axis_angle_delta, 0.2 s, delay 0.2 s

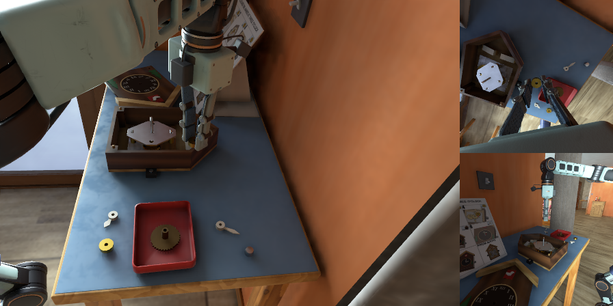R 563 83 154, 0 -1 -100, 49 -87 0, 23. Camera 426 -377 540, 32 68 -66, 94 -32 13

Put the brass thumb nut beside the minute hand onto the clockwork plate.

position: -1.2 9.6 0.0; rotation: 0.02 0.01 1.00 8.5; gripper: 0.0
